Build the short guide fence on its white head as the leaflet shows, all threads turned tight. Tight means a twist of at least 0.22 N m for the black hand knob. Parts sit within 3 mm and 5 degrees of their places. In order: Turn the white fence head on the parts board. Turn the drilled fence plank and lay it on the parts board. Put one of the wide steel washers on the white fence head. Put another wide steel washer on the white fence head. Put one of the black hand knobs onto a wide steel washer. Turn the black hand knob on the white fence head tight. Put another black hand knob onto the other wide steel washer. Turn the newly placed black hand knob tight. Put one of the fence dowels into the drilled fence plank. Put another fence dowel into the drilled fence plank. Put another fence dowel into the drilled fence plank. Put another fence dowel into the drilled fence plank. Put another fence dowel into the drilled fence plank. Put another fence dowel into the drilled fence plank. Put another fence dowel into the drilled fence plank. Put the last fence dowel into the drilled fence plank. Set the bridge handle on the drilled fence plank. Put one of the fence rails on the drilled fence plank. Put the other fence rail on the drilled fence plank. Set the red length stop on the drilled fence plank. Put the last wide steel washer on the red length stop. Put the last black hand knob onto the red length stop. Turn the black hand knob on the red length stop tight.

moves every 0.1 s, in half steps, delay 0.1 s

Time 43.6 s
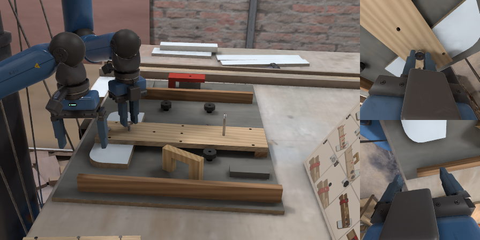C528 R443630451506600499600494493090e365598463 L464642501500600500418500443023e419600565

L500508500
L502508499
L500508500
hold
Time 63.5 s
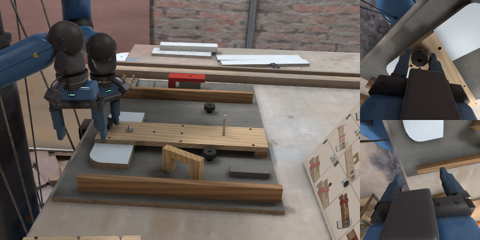C528 R443624451506600499600494493090e365592463 L447644503500600500578500563047e415593575

L500500500500406500500
L500500500500388500500
L500500500500386500500
L500500500500386500500
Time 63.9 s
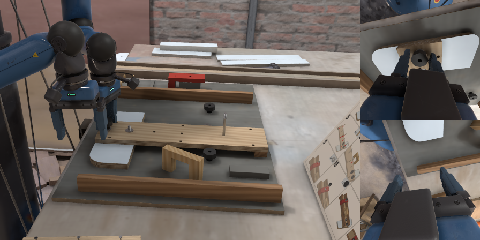C528 R443624451506600499600494493090e365592463 L447644503500600500521500598047e415593576

L500500500500384500500
L500500500500384500500
L500500500500384500500
L500498500500384500500
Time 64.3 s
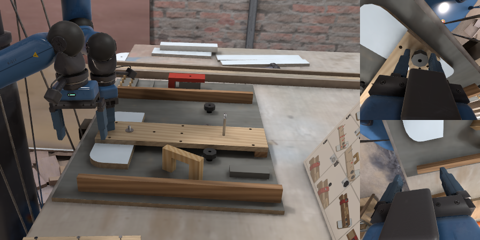C528 R443624451506600499600494493090e365592463 L447644503500600500437500578047e415593576

L500498500500384500500
L500500500500384500500
L498500501500384500500
L498500501500384500500
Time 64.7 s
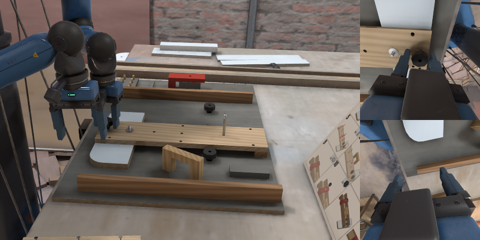C528 R443624451506600499600494493090e365592463 L447644503500600500400500499047e415593576

L500500500500386500500
L502500499500384500500
L500500500500384500500
L500500500498384501500
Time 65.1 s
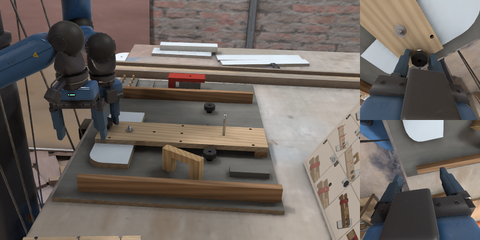C528 R443624451506600499600494493090e365592463 L447644503500600500438501422047e416593576

L500500500498384501500
L500498500500384500500
L500498500500384500500
L500500500500384500500
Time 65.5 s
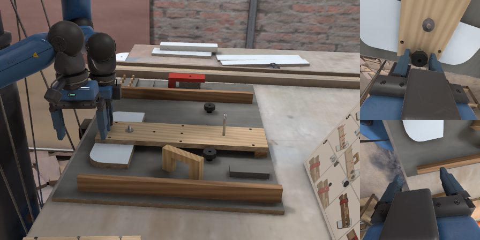C528 R443624451506600499600494493090e365592463 L447644503500600500522500403047e415593576

L500500500500392500460
L500500500498434501460
L500500500498478501460
L498500501500498500460
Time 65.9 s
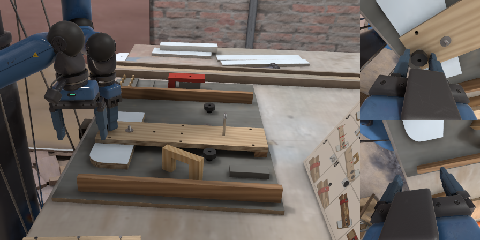C528 R443624451506600499600494493090e365592463 L447644503500600500575500434038e415593576

L500498500500500500490
L500498500500500500490
L500500500500510500490
L500500500500550500500
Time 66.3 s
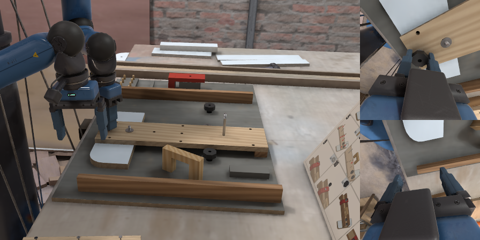C528 R443624451506600499600494493090e365592463 L447644503500600500574500432037e415593576

L500500500500594500500
L500500500500612500500
L500500500500614500500
L500500500500616500500
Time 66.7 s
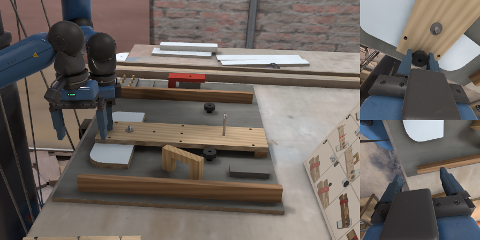C528 R443624451506600499600494493090e365592463 L447644503500600500504500400037e415593576

L500500500500616500500
L500500500500616500500
L500500500500616500500
L500500500499616498500
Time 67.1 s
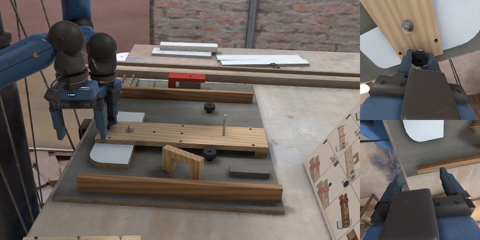C528 R443624451506600499600494493090e365592463 L447644503500600500425500434037e415593576

L500500500499616498500
L500500500500616500500
L500500500500618500500
L500500500499616498500
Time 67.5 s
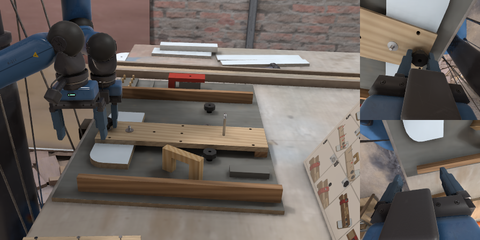C528 R443624451506600499600494493090e365592463 L447644503500600500404500529037e415593576

L500500500499616498500
L500500500500616500500
L500500500500616500500
L500500500499616498500
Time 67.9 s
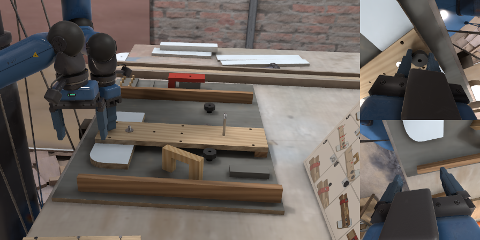C528 R443624451506600499600494493090e365592463 L447644503500600500453500588037e415593575

L500500500499616498500
L500500500500616500500
L500500500500616500500
L500500500500616500500
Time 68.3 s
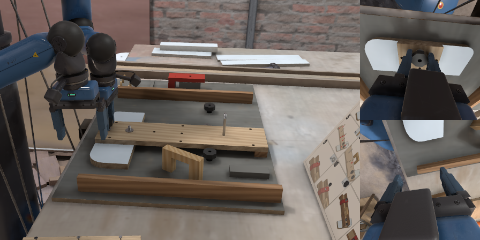C528 R443624451506600499600494493090e365592463 L447644503500600500539500592037e415593575

L500500500500608500500
L500500500500566500500
L500500500500522500500
hold
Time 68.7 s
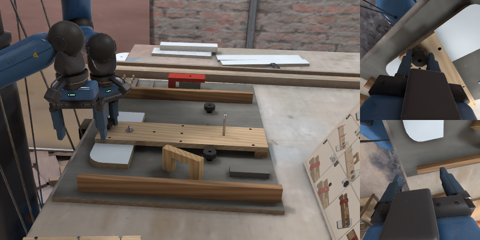C528 R443624451506600499600494493090e365592463 L447644503500600500579500561037e415593576

hold
L500500500500500500510
hold
hold
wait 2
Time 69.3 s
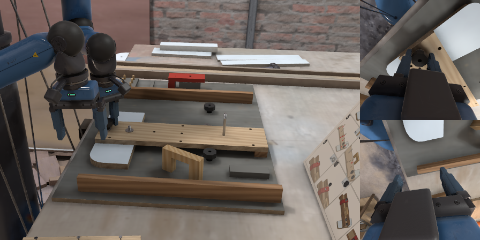C528 R443624451506600499600494493090e365592463 L447644503500600500580500561047e415593576

hold
L500498500500492500500
L500498500500450500500
L500500500500406500500
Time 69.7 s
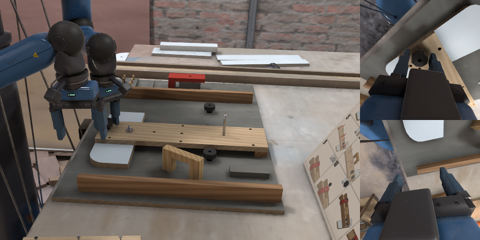C528 R443624451506600499600494493090e365592463 L447644503500600500568500573047e415593575

L500500500500388500500
L500500500500384500500
L500500500500384500500
L500500500500384500500
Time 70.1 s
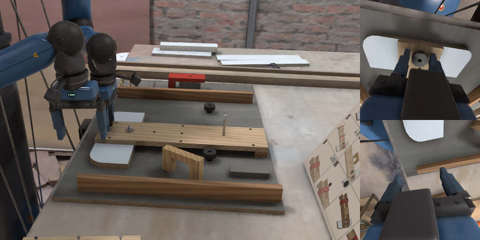C528 R443624451506600499600494493090e365592463 L447644503500600500487500599047e415593575

L498498501500384500500
L498498501500384500500
L500500500500386500500
L500500500500384500500
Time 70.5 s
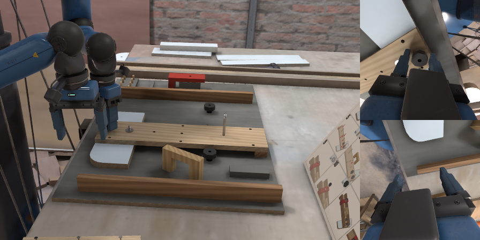C528 R443624451506600499600494493090e365592463 L447644503500600500415500552047e415593576

L500500500500384500500
L500500500500386500500
L500500500500384500500
L500500500500384500500
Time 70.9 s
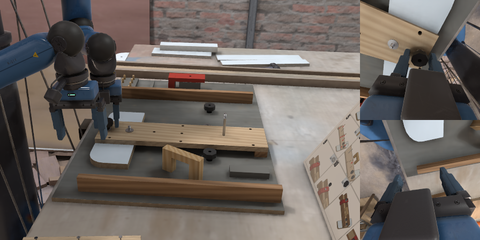C528 R443624451506600499600494493090e365592463 L447644503500600500406500466047e415593576

L500500500500384500500
L500500500500384500500
L500498500500384500500
L500498500498384501500
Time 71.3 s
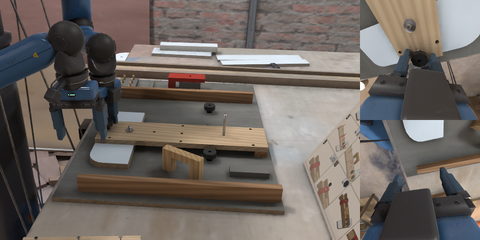C528 R443624451506600499600494493090e365592463 L447644503500600500467501405047e416593575

L500500500498384501500
L500500500500384500500
L500500500500384500500
L500500500500392500460
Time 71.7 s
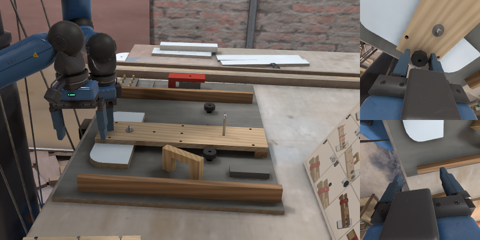C528 R443624451506600499600494493090e365592463 L447644503500600500553500415047e415593576

L500500500500434500460
L500500500500478500460
L500500500500496500460
hold
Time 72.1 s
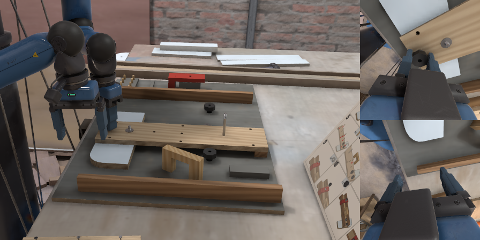C528 R443624451506600499600494493090e365592463 L447644503500600500576500435036e415593575

hold
L500498500500510500500
L500500500500550500500
L500500500500594500500
L500500500500612500500
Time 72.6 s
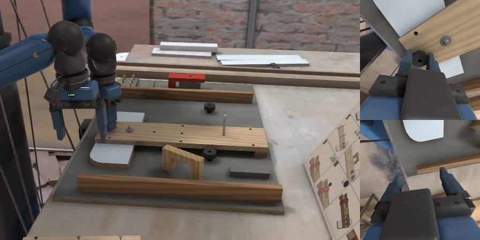C528 R443624451506600499600494493090e365592463 L447644503500600500556500417036e415593576

L500500500500614500500
L500500500500616500500
L500500500500616500500
L500500500500618500500
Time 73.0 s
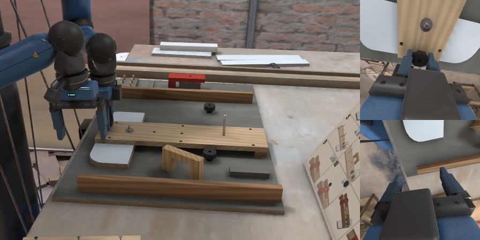C528 R443624451506600499600494493090e365592463 L447644503500600500471500404036e415593576

L500500500500616500500
L500500500500616500500
L500500500500616500500
L500500500500616500500
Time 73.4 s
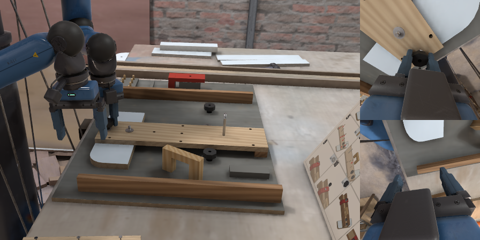C528 R443624451506600499600494493090e365592463 L447645503500600500407500463036e415593576

L500500500500616500500
L500500500500616500500
L500500500500616500500
L500500500500616500500
